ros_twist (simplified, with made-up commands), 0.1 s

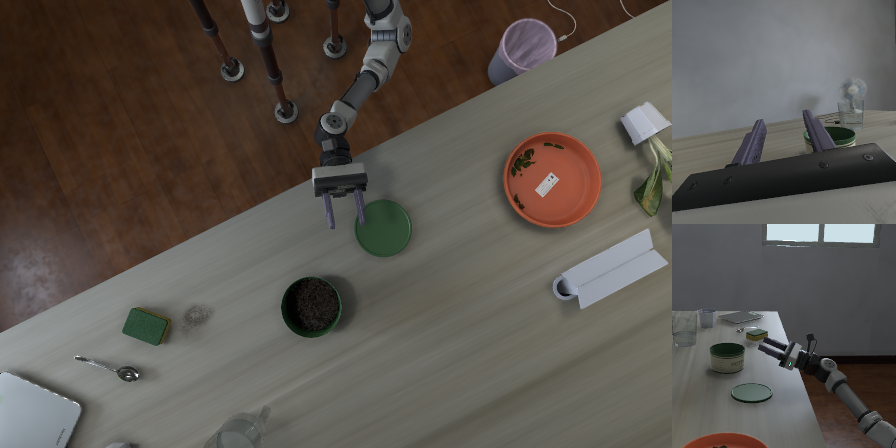R 613 -462 855, 67 -66 33, -72 -68 10, 52. Camera 647 -547 1750, -5 7 -100, 81 58 0

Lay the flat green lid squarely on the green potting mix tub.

twist: {linear: {x: 0.094, y: 0.020, z: -0.045}, angular: {x: 0.30, y: 0.46, z: 0.57}}
gripper: {position: 0.052}
